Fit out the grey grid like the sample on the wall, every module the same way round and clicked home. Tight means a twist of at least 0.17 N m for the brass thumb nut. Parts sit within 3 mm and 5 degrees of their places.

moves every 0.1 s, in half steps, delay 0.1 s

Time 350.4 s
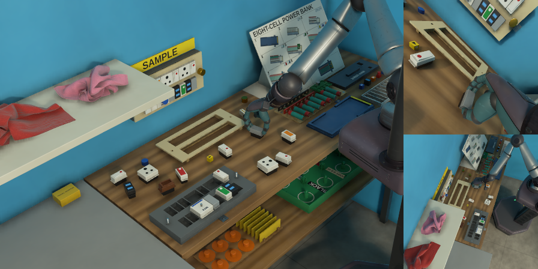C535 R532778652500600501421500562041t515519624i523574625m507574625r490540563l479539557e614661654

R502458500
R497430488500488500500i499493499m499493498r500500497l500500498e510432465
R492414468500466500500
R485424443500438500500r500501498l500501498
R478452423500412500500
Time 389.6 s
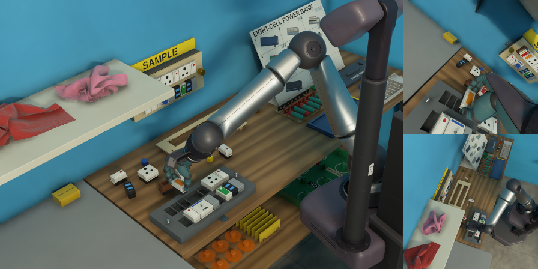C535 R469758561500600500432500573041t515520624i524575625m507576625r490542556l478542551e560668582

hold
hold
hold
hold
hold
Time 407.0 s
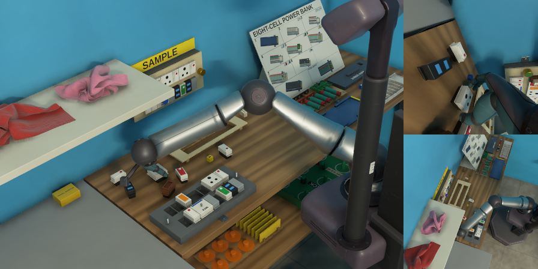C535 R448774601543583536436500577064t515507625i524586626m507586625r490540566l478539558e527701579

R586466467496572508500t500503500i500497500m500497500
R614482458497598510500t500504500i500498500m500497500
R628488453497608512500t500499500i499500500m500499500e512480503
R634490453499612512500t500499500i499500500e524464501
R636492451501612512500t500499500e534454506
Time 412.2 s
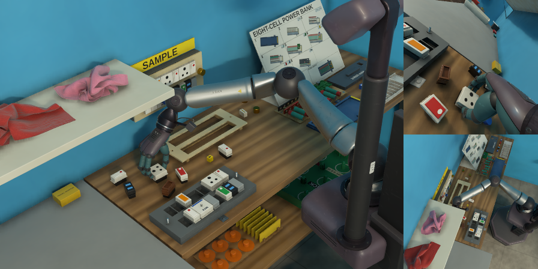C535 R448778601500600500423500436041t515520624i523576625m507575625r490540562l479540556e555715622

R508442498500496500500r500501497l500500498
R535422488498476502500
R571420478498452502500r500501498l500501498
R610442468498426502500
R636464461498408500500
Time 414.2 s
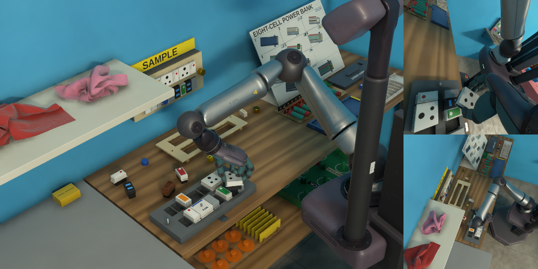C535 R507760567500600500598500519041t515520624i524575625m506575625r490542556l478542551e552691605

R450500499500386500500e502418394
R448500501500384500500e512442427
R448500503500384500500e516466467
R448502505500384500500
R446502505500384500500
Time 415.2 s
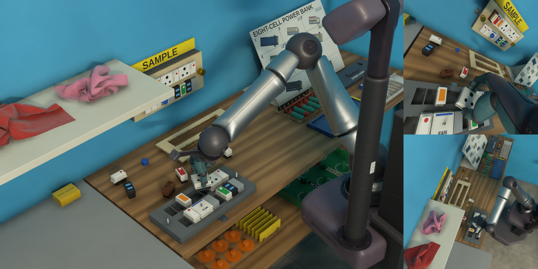C535 R483761568501600501465500594041t515520624i524575625m506575625r490542556l478542551e559673591

R478508501500444502500
R488508499500466502500
hold
hold
hold
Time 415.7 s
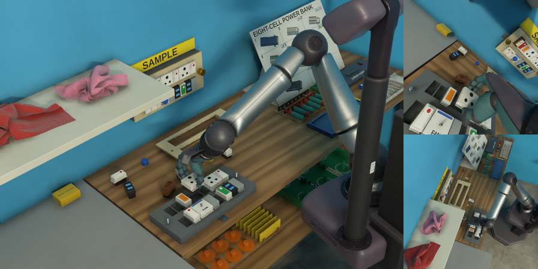C535 R477763569500600501432500573041t515520624i524575625m506575625r490542556l478542551e564674597

hold
hold
hold
R502500498
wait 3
R504508500498500500500t501517497i499492499m500492499r499501500
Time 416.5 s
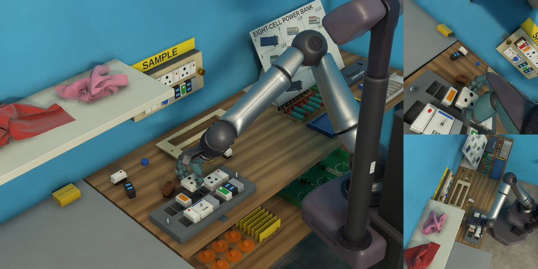C535 R477763569500600500432500573041t515520624i524575625m506575625r490542556l478542551e563674597

R504520500498498500500t502524494i498488498m500488497
R504528500t502525494
R502526498t502526493i499486497m500486496
R502524498500500502500
R502522500
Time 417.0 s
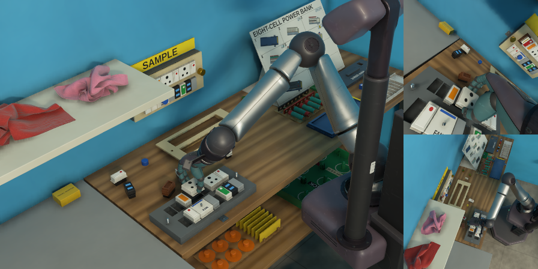C535 R477768568500600500431500572040t515520624i523575625m507574625r489543556l478542551e562676598

R502522500
R504520500
R504520500
R502522498
R502526498
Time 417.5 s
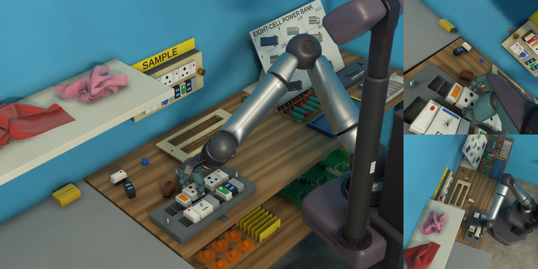C535 R477772569499600500431500572039t515520624i524574625m507574625r489543556l478542551e560678599

R502532498e482522509
R504534498
R504538498
R504532498
R504530498
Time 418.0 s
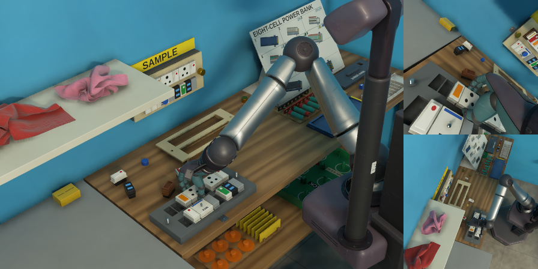C535 R477775569498600501431498572039t514519624i524573625m506574624r489543556l478542551e558680599

R504520498
R504510498
R504498498
R504490498
R504490498
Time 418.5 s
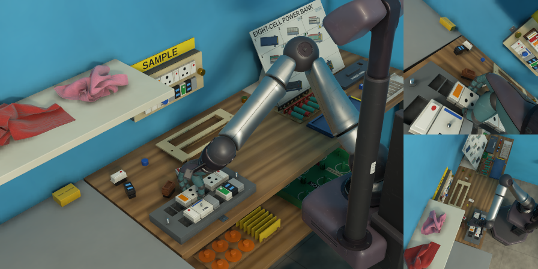C535 R477775569499600500431499572040t514520624i524574625m507574625r489543556l478542551e558680599

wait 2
R502494500t502520495i499490498m499490497
R502498500t501507499i500497499m500496499
Rt500499500i500501500m500501500
R502492500t500497500i500503500m500503500
R502470500t500496500i500504500m500504500
R496448502502502500500t500499500i500501500m500501500
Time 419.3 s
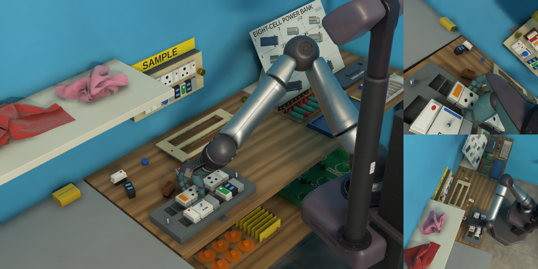C535 R477774568499600500431500572044t514518624i524576625m507576625r489543556l478542551e559679599

R462446510506512506500t500493500i500506500m500506500r500499502l500499501
R421460520515524511500i500504500m500504500r500498503l501498503
R386478532519534515500t501496500m500504500r500499503l501498506
R370492539523538515500r500499506l500500504
R366498545523536515500l500500502
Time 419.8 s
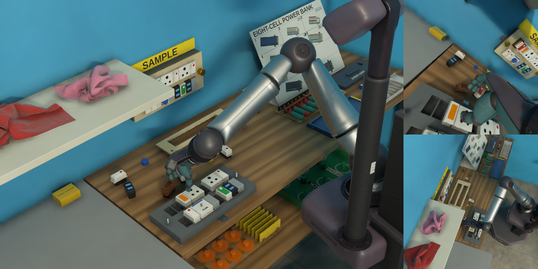C535 R465765572495600507440492580057t514511624i524582625m507582625r490541559l478540554e553679594

R366502543521530511500r500499505l500500502
R376506535515520509500r500500502
R391512524508512506500r500500502
R415514515l501500501
R436512509
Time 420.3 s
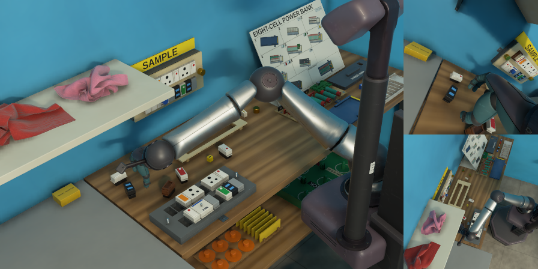C535 R436766581491597520459478588057t515511624i524582625m507583625r490540565l478540558e532695583

R462506504
Rl500499501
hold
R502498500
hold
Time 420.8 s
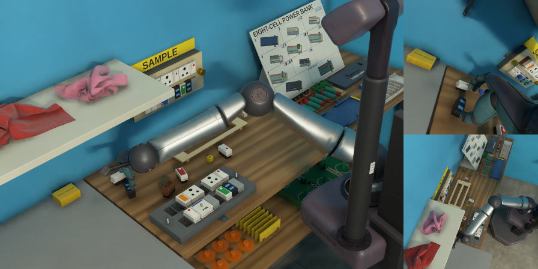C535 R427768582490597521459477588057t515511624i524582625m507583625r490540566l478539559e527702579

Rl501500500
hold
R502502500494500498500
R502508502484498493500
R500514504473498487500
R500516504467498484500
R500516502471498488500
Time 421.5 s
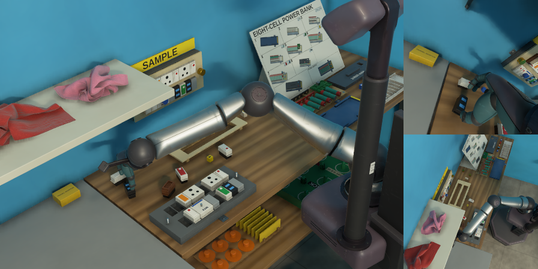C535 R427769582494599513458485590057t515511624i524582625m507583625r490540566l479539559e527703581

R500512502
R502514500
R502518500498500498500
R504520500
R502520500
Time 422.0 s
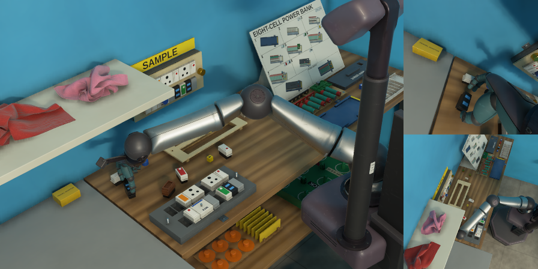C535 R427774582500600500457500590057t515511624i524582625m507583625r490540566l479539559e526707583

R502516498t500504500i500498500m500498500
R502512498t500508499i500496500m500496499r500500498l500500499
R504506500t500510500i500490500m500490500r501500500l500500501
R504502500t500501500i500499500m500499500l500500501
R504500500t500505500i500497500m500498500r500500499l500500499
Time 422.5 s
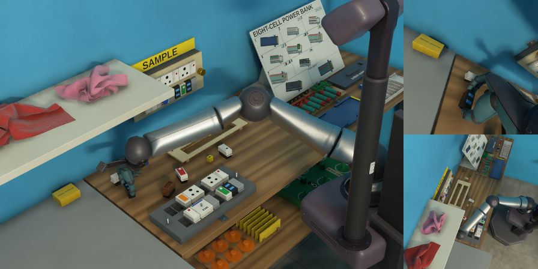C535 R427777582500600500457500590043t515518624i524576625m507577625r490540566l479539560e525709583

Rt501510499i499496500m499497499r499500497l501500497
R502500500t501514498i499493500m499493499
Ri499493499r500500497l501501497
Rt501513498i500491499m500493499r500500497
Rl501500498
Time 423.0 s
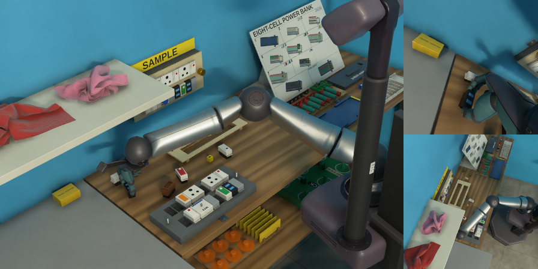C535 R427777582500600500457500590041t515520624i523575625m506576625r490540562l479539556e525709584

R504486500502500502500r500500497l500500498
R504462498504500502500t501514497l500500498
R514432493514498507500
R535412484529496514500r500501498l500501498
R569418474533492516500
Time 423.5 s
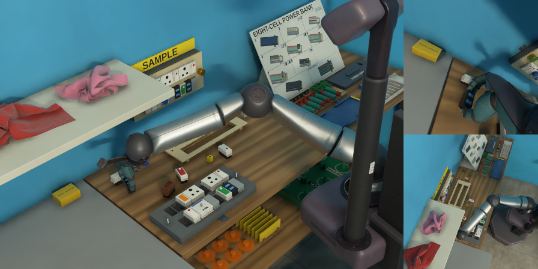C535 R428770581498600505456494590041t515520624i524575626m506576625r490540559l479540553e526705583

R604444466521488511500e571406524
R628472463504484504500r500501499l500501499e584414542
R640490466492482496500
R644496466483482491500
R645498468479484485500r499501499
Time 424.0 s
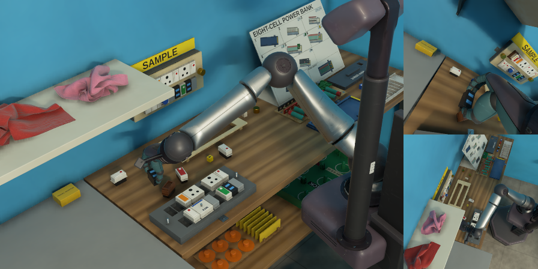C535 R452761575491599514448483584041t515520624i524575626m506576625r490542557l478541551e542685589

R643500468479484485500
R640500466483482485500
R634502465487482489500
R620502464492484492500e584460505
R598504469496486496500e566470500
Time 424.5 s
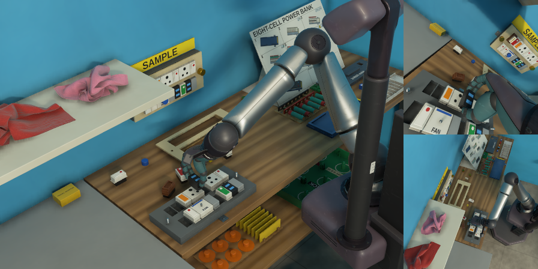C535 R483761568499600502437498577041t515520624i524575626m506576625r490542556l478541551e565672595

R573508476498488498500
R547510483
hold
hold
hold
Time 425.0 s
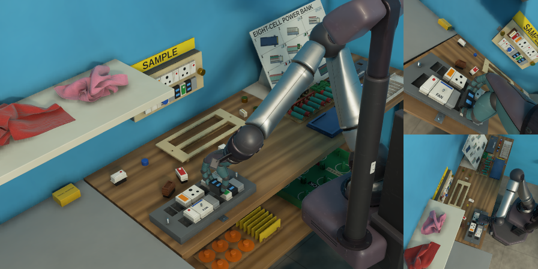C535 R495763564500600500432499573041t515520624i524575626m506576625r490542556l478541551e575667594

hold
R504500498502500502500t501521495i498489497m500490497
R504504498504500504500t501525494i498487497m500488497
R504510498t502526493i498486497m500487497r500501500
R502516498
R502522498
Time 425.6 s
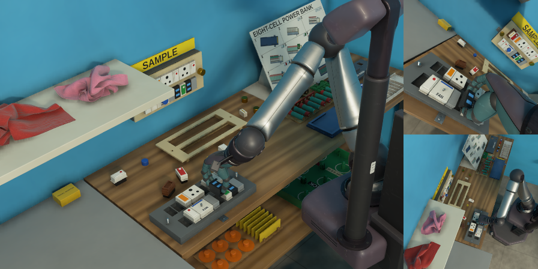C535 R495764564498600502432498573040t514520624i523574625m507575625r490543556l478541551e574667594

R502526500
R504524500
R504524500502500502500
R502522500
R502520498
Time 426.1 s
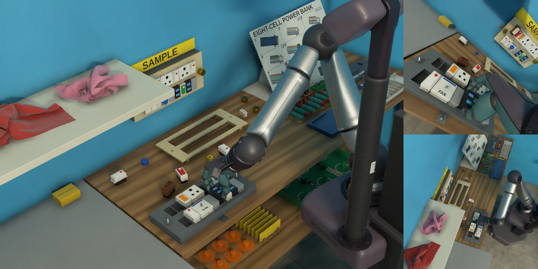C535 R495770564498600502432497573040t514520624i523574625m507575625r490543556l478541551e570669595

R502520500
R502522500
R502526500
R502530500
R502534500
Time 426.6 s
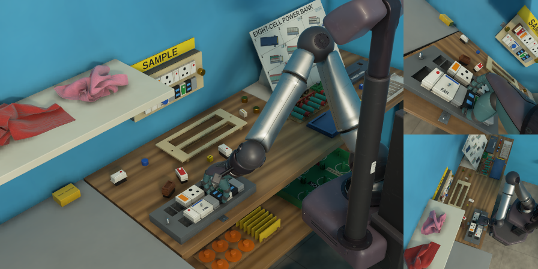C535 R495774563497600503432496573039t514520624i523574625m507574625r490543556l478541551e567671595

R502538500
hold
hold
R504522500
R504510500
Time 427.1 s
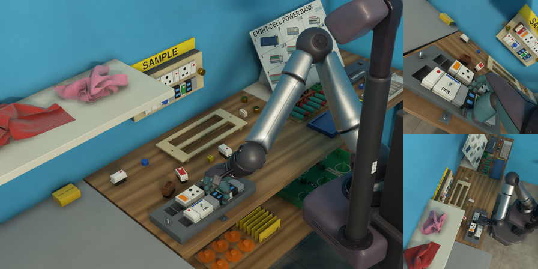C535 R495775563497600503432496573039t514520624i523574625m506574624r490543556l478541551e565672595

R504500500
R504492500
R504490500
hold
hold
